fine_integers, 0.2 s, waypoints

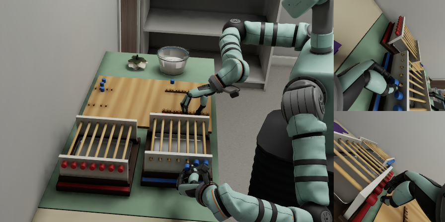R 402 198 89, 13 26 -96, 87 43 24, 14, tips 13 26 105, 20 53 105, 6 53 105. L 307 460 85, 37 -93 0, -69 -28 67, 4, tips 13 -27 105, 13 -51 105, 5 -37 55. Base. Camera 4 1363 890, 32 -78 -54, -91 -41 4
40229,19831,8940,-16095,-26366,-4570,1446,1272,2576,10466,1988,5303,10528,567,5261,10494,30749,46039,8523,16126,-3772,9482,410,1282,-2704,10471,1339,-5056,10534,529,-3692,5480,0,0,0

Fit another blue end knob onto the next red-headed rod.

40250,19828,8934,-16096,-26370,-4567,1411,1277,2574,10466,1991,5318,10529,565,5267,10492,30768,46042,8522,16125,-3772,9485,0,1326,-3378,10272,1416,-4498,10355,526,-3685,5509,15,-1,-2
